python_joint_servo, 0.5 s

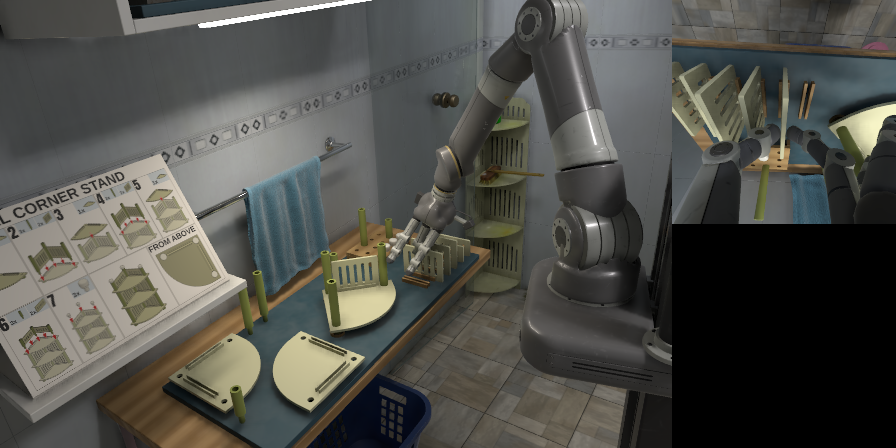R joints 62 26 20 125 1 15 -129, 464 -323 108, 33 -9 -94, 25 97 0, 7, tips 0 -17 176, 30 124 157, 0 14 178, -30 122 159. Torso joints 710. Base. Camera 100 949 802, 40 -82 -42, -91 -40 -9
arm.servo_j([1.081, 0.455, 0.356, 2.176, 0.025, 0.266, -2.254])
arm.gripper.move(0.007)
arm.move_thumb(0.000, -0.017, 0.176)
arm.move_index(0.030, 0.124, 0.157)
arm.move_middle(0.000, 0.014, 0.178)
arm.move_ring(-0.030, 0.122, 0.159)
torso.move(0.710)
base.move(0.000, 0.000, 0.000)

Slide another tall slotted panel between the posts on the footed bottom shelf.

arm.gripper.move(0.000)
arm.move_thumb(0.000, 0.001, 0.168)
arm.move_index(0.030, 0.117, 0.163)
arm.move_middle(0.000, -0.015, 0.165)
arm.move_ring(-0.030, 0.117, 0.164)
